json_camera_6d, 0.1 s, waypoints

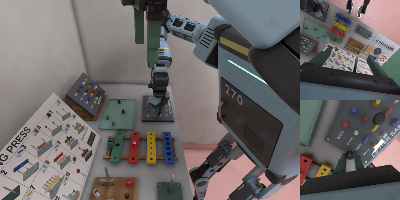R 46 72 893, -2 82 58, 68 -41 60, 23. L -11 -117 350, -3 81 58, 25 57 -78, 110. Base. Camera 632, 2 -81 -58
{"right": {"position": [0.046, 0.072, 0.893], "rotation": [-0.729, -0.405, 0.551, 0.684, -0.412, 0.603], "gripper": 0.023}, "left": {"position": [-0.011, -0.117, 0.350], "rotation": [0.968, -0.124, 0.220, 0.250, 0.569, -0.783], "gripper": 0.110}, "base": [0.000, 0.000, 0.000]}

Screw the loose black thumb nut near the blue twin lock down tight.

{"right": {"position": [0.046, 0.071, 0.894], "rotation": [-0.095, -0.583, 0.807, 0.995, -0.039, 0.089], "gripper": 0.000}, "left": {"position": [-0.011, -0.117, 0.350], "rotation": [0.968, -0.126, 0.217, 0.250, 0.568, -0.784], "gripper": 0.110}, "base": [0.000, 0.000, 0.000]}
